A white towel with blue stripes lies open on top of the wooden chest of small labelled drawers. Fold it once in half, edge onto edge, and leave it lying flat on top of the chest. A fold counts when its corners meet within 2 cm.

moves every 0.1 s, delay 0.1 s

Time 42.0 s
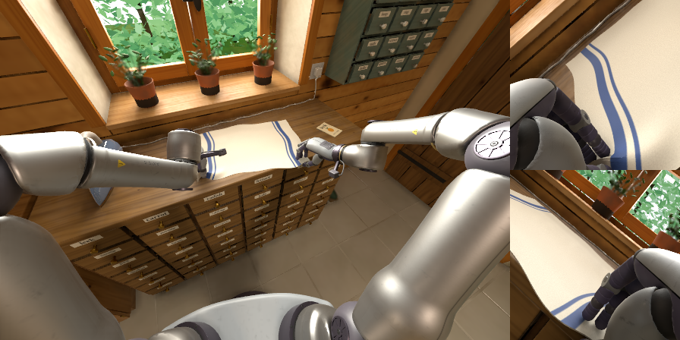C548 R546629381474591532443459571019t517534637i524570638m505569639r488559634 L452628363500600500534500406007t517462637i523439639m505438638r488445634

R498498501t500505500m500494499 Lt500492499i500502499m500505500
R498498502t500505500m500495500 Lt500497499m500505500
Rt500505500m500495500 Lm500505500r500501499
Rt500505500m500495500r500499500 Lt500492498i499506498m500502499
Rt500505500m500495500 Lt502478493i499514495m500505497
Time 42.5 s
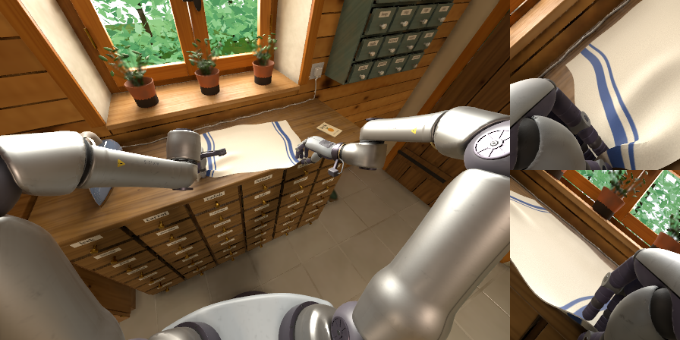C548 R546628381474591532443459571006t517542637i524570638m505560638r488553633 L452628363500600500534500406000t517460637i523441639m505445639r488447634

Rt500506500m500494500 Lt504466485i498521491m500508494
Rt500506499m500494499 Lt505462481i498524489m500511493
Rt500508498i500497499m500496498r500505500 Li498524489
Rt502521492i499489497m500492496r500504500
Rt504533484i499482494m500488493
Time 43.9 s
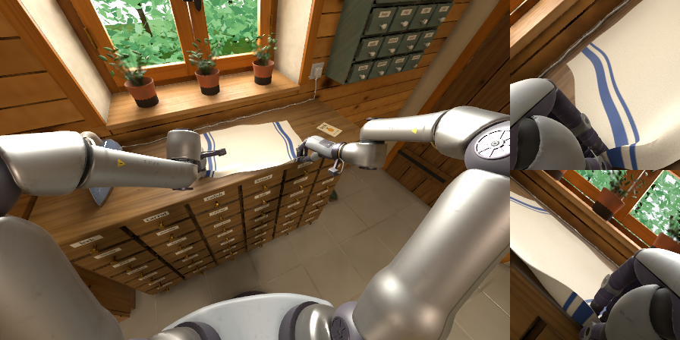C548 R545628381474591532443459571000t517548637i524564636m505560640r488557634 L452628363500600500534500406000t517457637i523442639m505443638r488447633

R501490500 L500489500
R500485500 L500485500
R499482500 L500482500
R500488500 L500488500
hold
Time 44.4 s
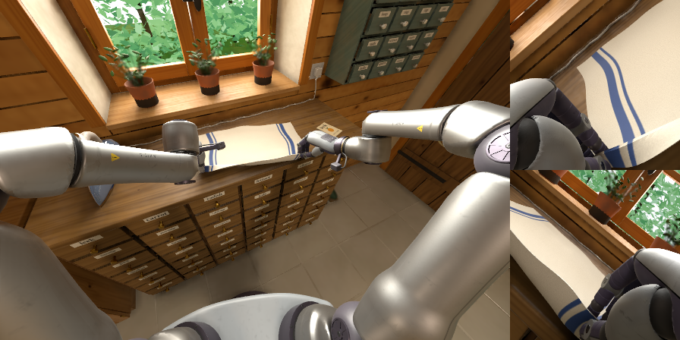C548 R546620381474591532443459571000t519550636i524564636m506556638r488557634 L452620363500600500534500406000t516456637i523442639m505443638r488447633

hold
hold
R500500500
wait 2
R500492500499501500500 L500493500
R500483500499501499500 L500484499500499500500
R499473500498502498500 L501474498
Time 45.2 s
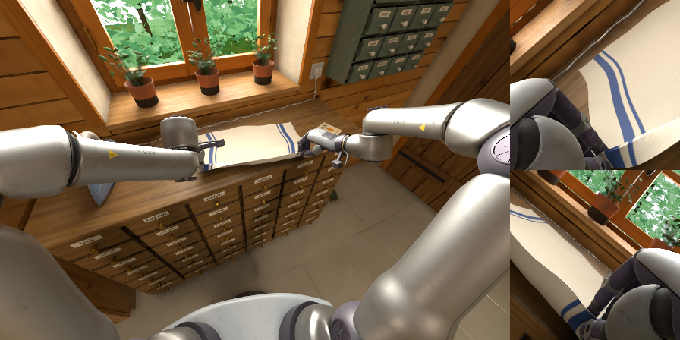C548 R546618381475592531444460572000t519550636i524564636m506556638r488557634 L452618363500600500534500406000t516456637i523442639m506443638r488447633

R499466501497503498500 L501468498500499500500
R499457502497505497500 L501461495500498500500
R499451503496505497500 L503456493
R499448503496505497500 L504454491500499500500
R500450504496506497500 L504456490500498500500
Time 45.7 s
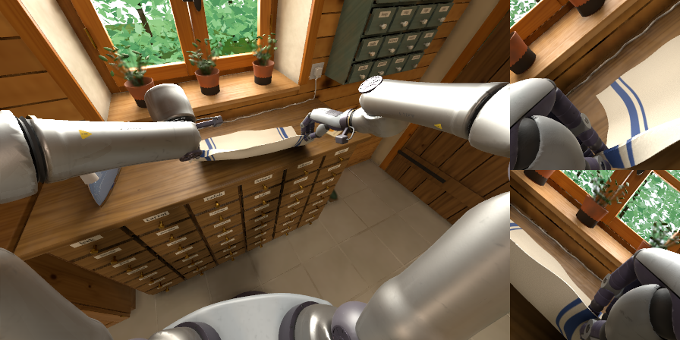C548 R545596382481594527447467578000t519550636i524564636m505556638r488557634 L453598360500600500537500407000t516456637i523442639m505443638r488447633

R499449503496506497500 L504455488
R500449504496505497500 L505456487499498500500
R500449505496505498500 L505456486
R499450505496505498500 L506456485500499500500
R498453505496505498500 L506459484500499500500
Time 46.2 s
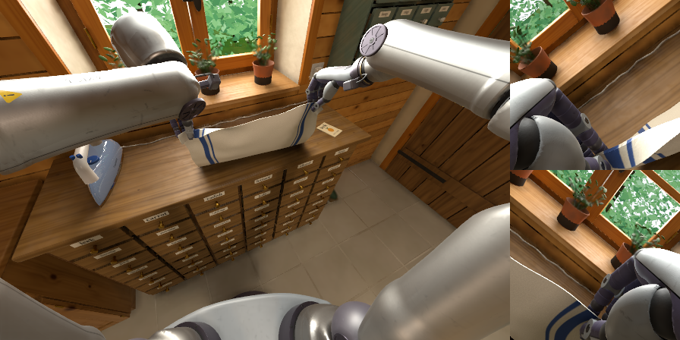C548 R545568384488597521453476585000t519551636i524565636m505556638r488557634 L456573353500600500540500408000t516456637i523442639m506443638r488447633

R499456505496504498500 L505463485499498500500
R499463504497503498500 L505469487
R500471503498503499500 L504476490500499501500
R500483502 L502487494
hold
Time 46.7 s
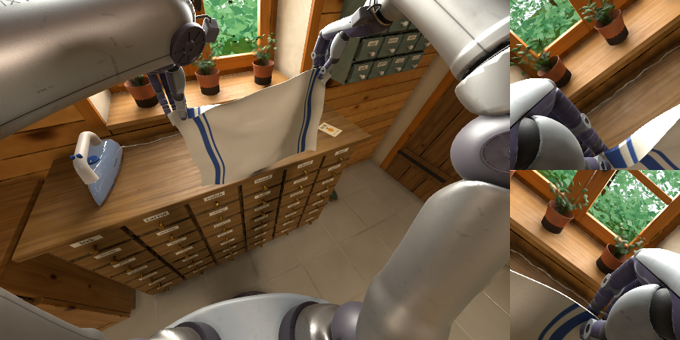C548 R545548385492598516459482589000t519551636i524565636m506556638r488557634 L459556346500600500542501409000t516456637i523442639m506443638r488447633

L500500500
hold
L500500500
hold
R497503506 L497503506
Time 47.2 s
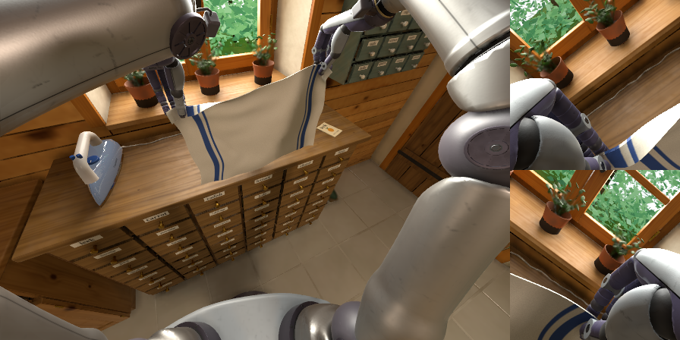C548 R545548385492598516459482589000t519551636i524565636m506556638r488557634 L459556346500600500542500409000t516456637i523442639m506443638r488447633

R494507514 L494507514502500501500
R489515525 L489515524503500501500
R486521532 L485521532503500501500
R483527538 L483526537503500501500
R483529539501500500500 L483528538503500501500
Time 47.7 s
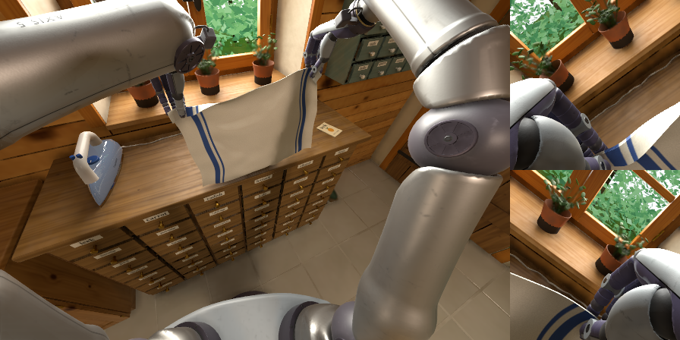C548 R540555397492598516459482589000t519551636i524565636m505556638r488557634 L453563358498600504542504409000t516456637i523442639m505443638r488447633

R482531539 L482531539503500501500
R483532538 L482532538503500502500
R483534537501500501500 L483534536
R485536533 L485536533
R488537528 L487537529
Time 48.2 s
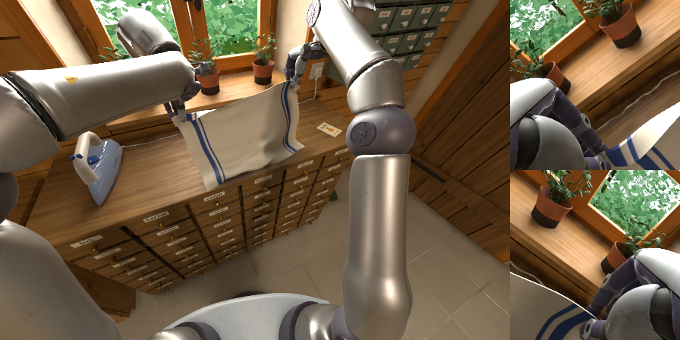C548 R530573418492598517459481589000t519551636i524565636m506556638r488557634 L444581378496600507542508409000t516456637i523442639m505443638r488447633

R489540526 L488540526501500500500
R492540518 L492540518
R495540512 L495540512
R499530505 L498530505
R499520501 L500521501
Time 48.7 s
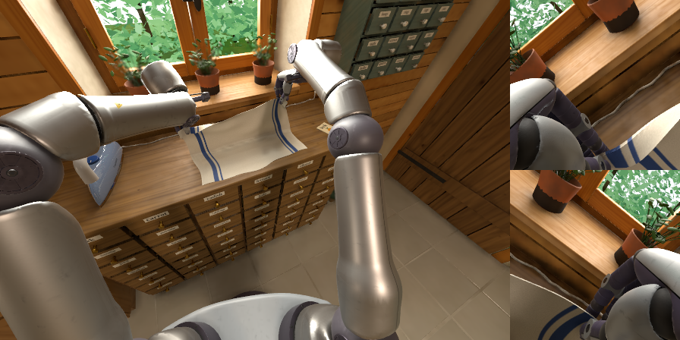C548 R526594428492598517459481589000t519551636i524565636m506556638r488557634 L439602388496600507542508409000t516456637i523442639m506443638r488447633

R500508499 L501510499
hold
hold
hold
hold
hold
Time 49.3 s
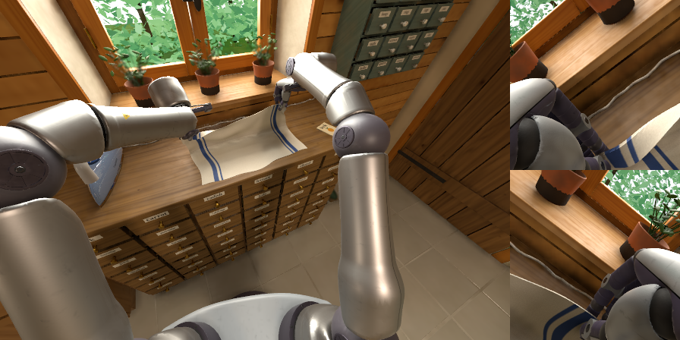C548 R525597428492598517459481589000t519551636i524565636m505556638r488557634 L439606388496600508542508409000t516456637i523442639m506443638r488447633

L499499500
hold
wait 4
R507507492500497500500 L506505492500499500500
R514515483499493499500 L513511483499498499500
R520522476499489499500 L519516475498497499500
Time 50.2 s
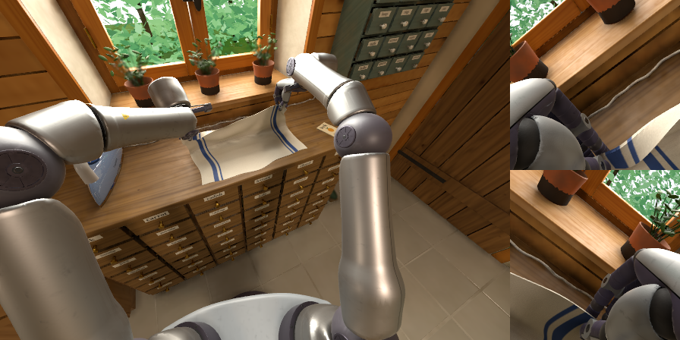C548 R527600426492598517456481588000t519551636i524565636m506556638r488557634 L441607386497600507543508410000t516456637i523442639m505443638r488447633

R521528473498486500500 L521522471497497499500
R524531471498486500500 L523524468497497499500
R522532472498486499500 L521525470497497498500
R521531474498487499500 L520523472497497498500
R518528478498488500500 L517521476498497499500
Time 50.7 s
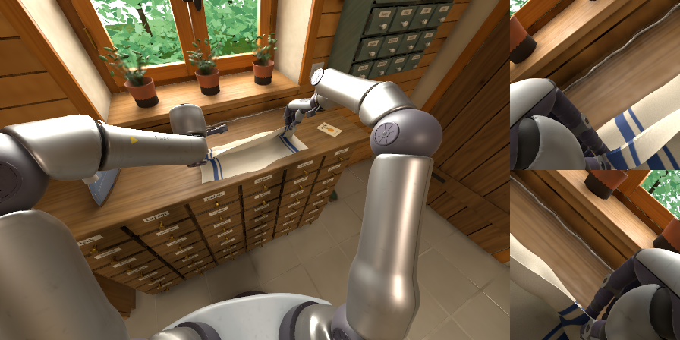C548 R539615411490599512435484574000t519551636i524565636m506556638r488557634 L452619370499600503548503412000t516456637i523442639m506443638r488447633

R515523482499490500500 L514518481498498499500
R510517488499493499500 L510514486498498499500
R505509494499496499500 L505508492
hold
hold
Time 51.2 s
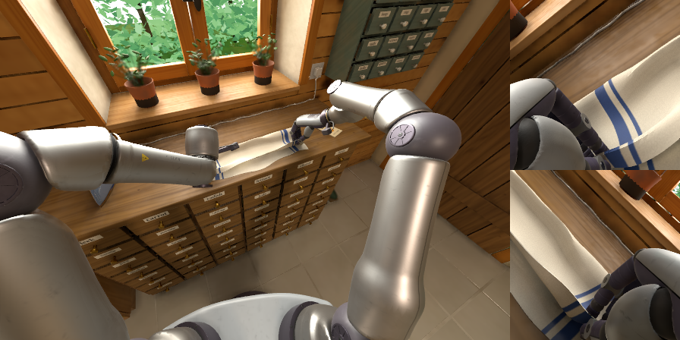C548 R545624404490599510426486565000t519551636i524565637m505556638r488557634 L458626362500600501551501414000t517456637i523442639m506443638r488447633

R500501500
hold
hold
hold
hold
R501501498
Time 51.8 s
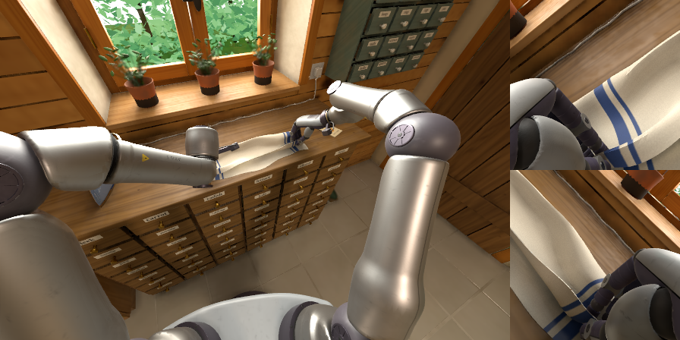C548 R545625404490599509425486565000t519551636i524565637m505556638r488557634 L458626362500600500551500414000t517456637i523442639m506443638r488447633

R502501497
R502500496
R502500497
R501500498
hold
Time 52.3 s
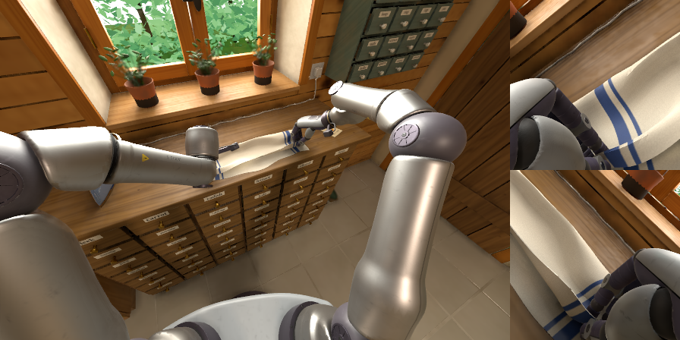C548 R546625402490599509426486565000t519551636i524565637m505556638r488557634 L458626362500600500551500414000t517456637i523442639m506443638r488447633

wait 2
R500500500t502526486i499487495m500493495r500503501 L500499500t504470485i498520491m500508495r500497501
R500499500t499501497i500503500m500512501r499510501 Lt501493496i500497500m500491500r499487502
R500498500t498471501i502518501m500524501r497529501 L500499500t500522501i502474501m500473501r497467502
R500498500t498465502i502525501m500533501r497532500 L500499500t500534501i503471500m500469500r497465500
R500498500t498461502i502522501m500526500r498523499 L500498500t500535501i502477498r498477498
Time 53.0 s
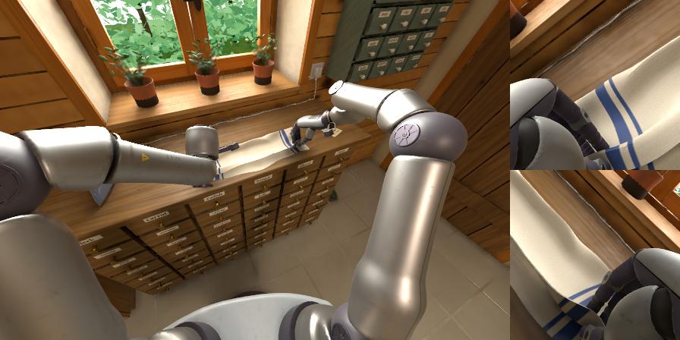C548 R546624402490599509426486565019t518539636i525576637m505572639r486576635 L458626362500600500551500414020t517463637i524428640m505426639r486425636

R500498500t499480500i501511500m500515499 Lt500518500i501487498m500488499r499491498
R500497500m500505499 L500499500r500497499
R500496500 L500498500m500498500
R501490500 L500491500t500499500
R502481498 L501482499
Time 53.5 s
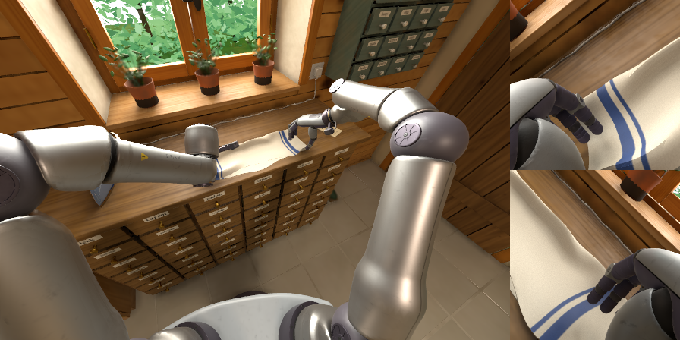C548 R546621402490599509426486565065t516511637i526592638m505592638r485592634 L458624362500600500551500414064t517489637i526409638m505408638r485408634

R505472493 L502472497
R509466489t500501500 L503467495
R514467484 L506465492
R517470481 L508466489
R519475479 L509468487
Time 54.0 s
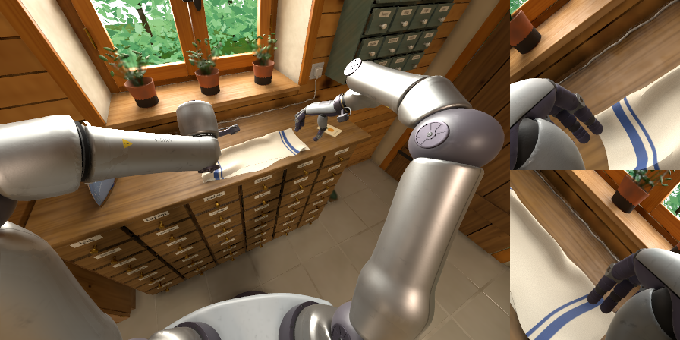C548 R552605395490599510426486565064t516511637i526592638m506592638r485592634 L460607358500600501551501414064t517489637i526409638m505408638r485408634

R519479478 L509472486
R517485481 L508478488
R513490486 L507484491
R506495492 L504491495
L501497498
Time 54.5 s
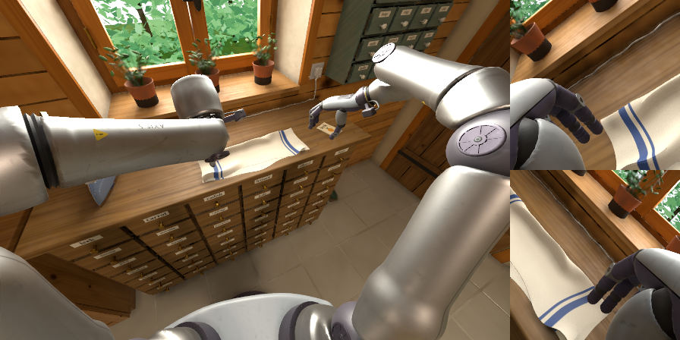C548 R559597387489599509426486565064t516511637i526592638m506592638r485592634 L464596353500600500551501414064t517489637i526409638m506408638r485408634

R500500500
hold
hold
hold
L500501500
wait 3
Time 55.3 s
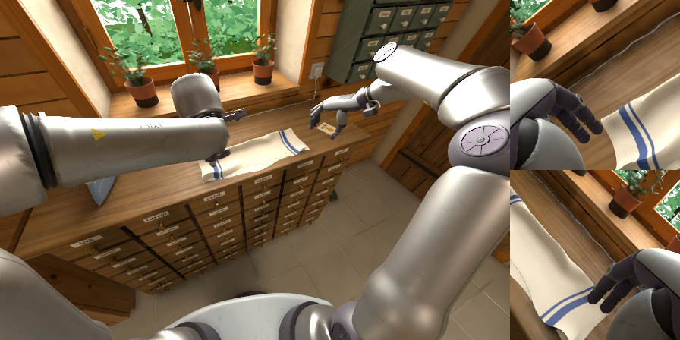C548 R559597387490599509426486565064t516511637i526592638m505592638r485592634 L464596353500600500551500414064t517489637i526409638m506408638r485408634

R495505507500501500500 L511505503500502500500
R489510514499502499500 L524510506500504500500
R483517521499503499500 L535515508500506500500
R479520524499504499500 L541519509500507500500
R479524526499504499500 L544524510500507500500
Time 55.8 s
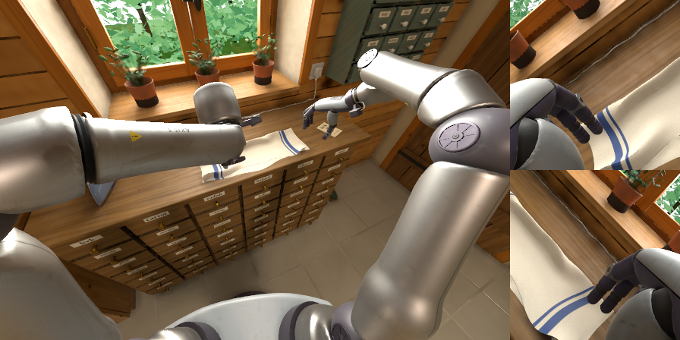C548 R553604395491599508428488569064t516511637i526592638m506592638r485592634 L478602356499600500544500410064t516489637i526409638m505408638r485408634

R478524526499504499500 L543526509500507499500
R480527525499505498500 L542529509500508499500
R481528522499504498500 L538532509500508500500
R485528518499504499500 L531534507500507500500
R489527514500504499500 L522533505500506499500
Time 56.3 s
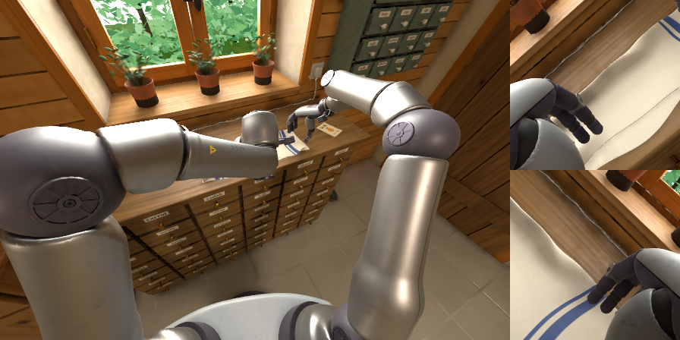C548 R542619407494600505434492574064t516511637i526592638m506592638r485592634 L499619360499600500531500405064t516489637i526409638m505408638r485408634

R493524509500503499500 L513530503500505499500
R496518504 L506523501500503499500
R499510501500501500500 L502513500
R500504500 L500504500501501500500
hold
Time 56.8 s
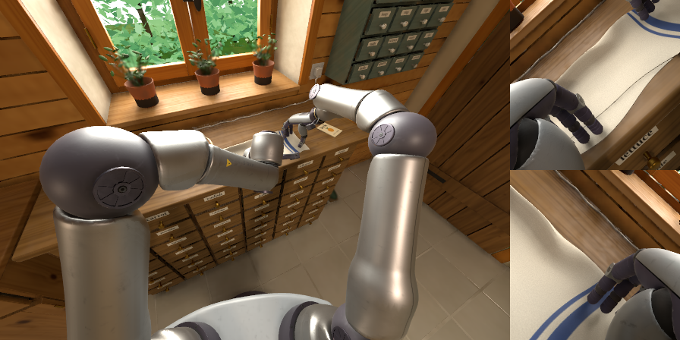C548 R540626410495600505436493577064t516511637i526592638m505592638r485592634 L503628361500600500526500403064t516489637i526409638m505409638r485408634

Rt501500500
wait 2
R500502500
R502502500 Lm500499501
R505502501
R507502501
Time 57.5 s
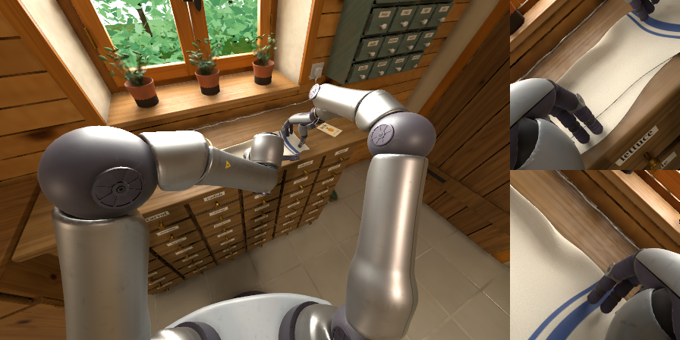C548 R541626410496600505436493577064t517512637i526592638m506592638r485592634 L503629361500600501525501403064t516489637i526408638m505409638r485408634

R507502501
R507502502t498499500
R507502502
R505499501t497498500 L499499500
R503494500t496498500 L499495500m500498501
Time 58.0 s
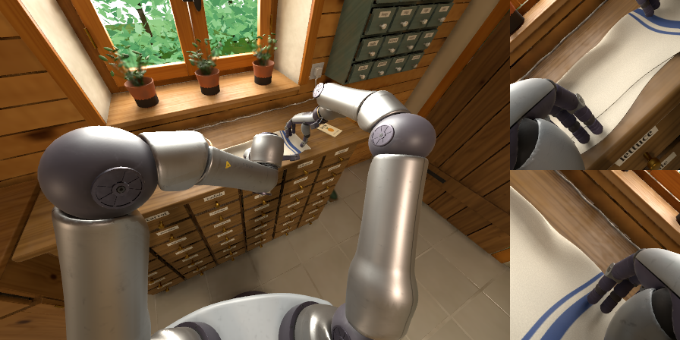C548 R544626411495600505436493577063t519513637i526592638m506592638r485592634 L504629361500600501525501403064t517489637i526408638m506408638r485408634

R502484498t496498500 L498487500499499500500
R503474495501500501500t499499500 L495478499499498500500m500500499
R507465488502500501500t501500500 L488471497500497500500m500501499
R512461479502500501500 L481467495500496500500
R516463471502500502500 L475468493500496500500
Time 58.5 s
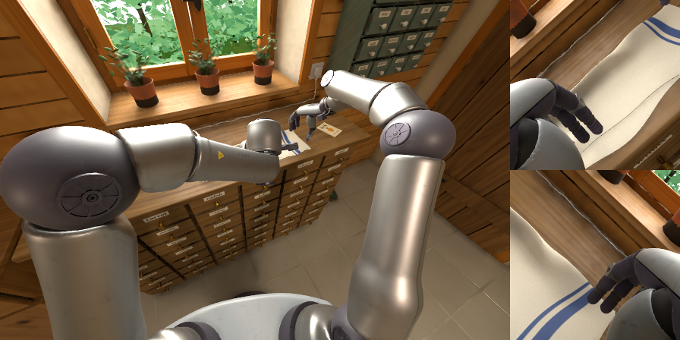C548 R547611406494600508436490577065t516511637i526592638m506592638r485592634 L498616360500600500529500404064t516489637i526408638m505408638r485408634

R519469466 L470472493500496500500
R519475465501500501500 L467476492500496500500
R518481467501500501500 L464478491500496500500
R515487473501500501500 L463481491499496500500
R511491480 L463483491499496501500
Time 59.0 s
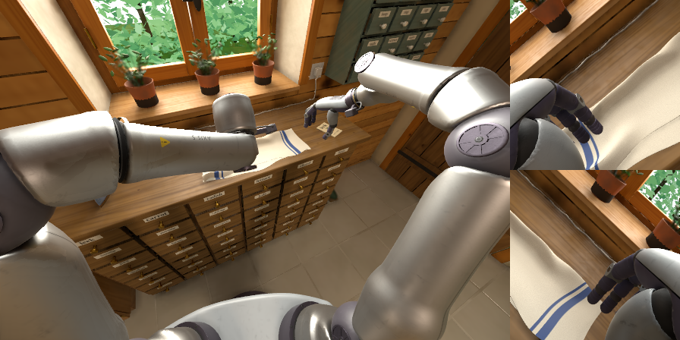C548 R557599388492599511437486576065t516511637i526592638m505592638r485592634 L480603356501600500536500407064t516489637i526408638m506408638r485408634

R506495489500500501500 L466485492500496501500
R502499497 L470487493500497500500
L475490494500497500500
L482493495
L491497497
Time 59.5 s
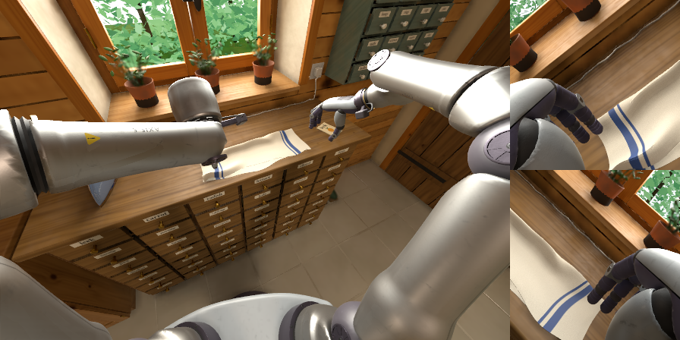C548 R558597386491599511437486576065t516511637i526592638m505592638r485592634 L465596352500600500542500409064t516489637i526408638m505408638r485408634

L496499499
R500500500
hold
hold
hold
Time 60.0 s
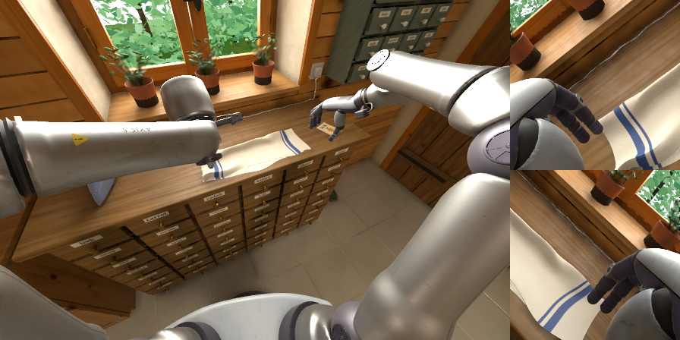C548 R558597386491599511437486576065t516511637i526592638m505592638r485592634 L464596352500600500542500409064t516489637i526408638m505408638r485408634

hold
hold
hold
hold
hold
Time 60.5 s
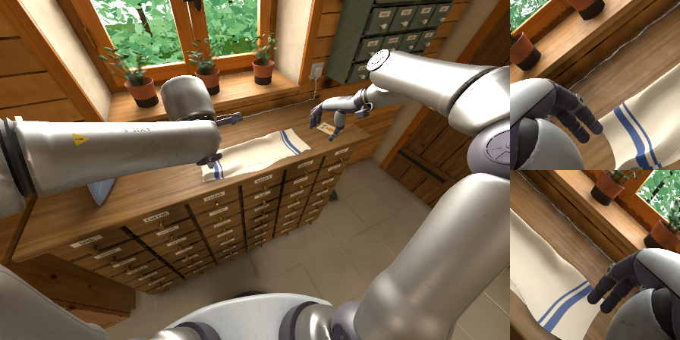C548 R558597386491599511437486576065t516511637i526592638m506592638r485592634 L464596352500600500542500409064t516489637i526408638m506408638r485408634

done
